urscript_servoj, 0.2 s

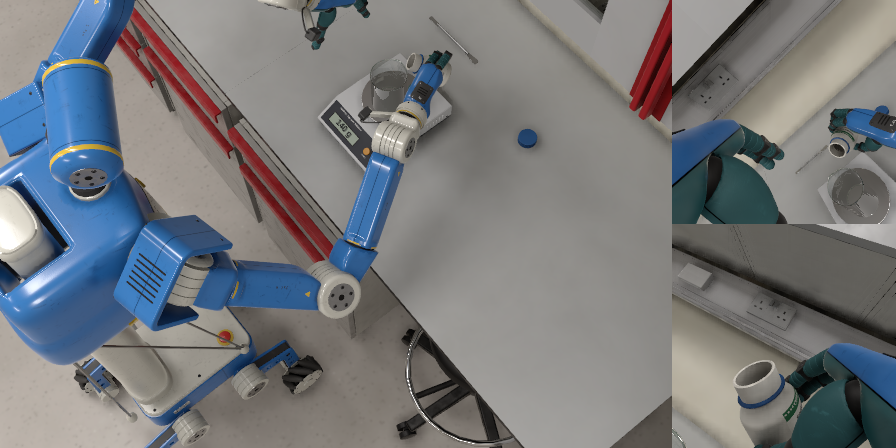R joints 41 33 -13 92 36 -37 21, 764 -152 225, 63 39 -67, 69 9 71, 46, tips 16 18 124, 21 79 125, 4 80 125. L joints 128 35 -86 71 97 -82 62, 602 -58 427, 0 0 -100, -100 0 0, 96, tips 15 12 123, 21 -106 124, 4 -106 125. Torso joints 629. Camera -1 -936 1866, 21 36 -91, 78 -62 -6
servoj([0.7074, 0.5722, -0.2277, 1.6036, 0.6229, -0.6516, 0.3579]) # right
rq_move(132) # right
set_thumb([0.016, 0.018, 0.124]) # right
set_index([0.021, 0.079, 0.125]) # right
set_middle([0.004, 0.080, 0.125]) # right
servoj([2.2347, 0.6195, -1.5080, 1.2313, 1.6919, -1.4395, 1.0893]) # left
rq_move(0) # left
set_thumb([0.015, 0.012, 0.123]) # left
set_index([0.021, -0.106, 0.124]) # left
set_middle([0.004, -0.106, 0.125]) # left
set_torso([0.629])

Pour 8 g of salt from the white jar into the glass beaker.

servoj([0.7135, 0.5631, -0.2514, 1.6061, 0.5816, -0.6248, 0.3289]) # right
rq_move(171) # right
set_thumb([0.017, 0.038, 0.120]) # right
set_index([0.020, 0.064, 0.123]) # right
set_middle([0.004, 0.072, 0.123]) # right
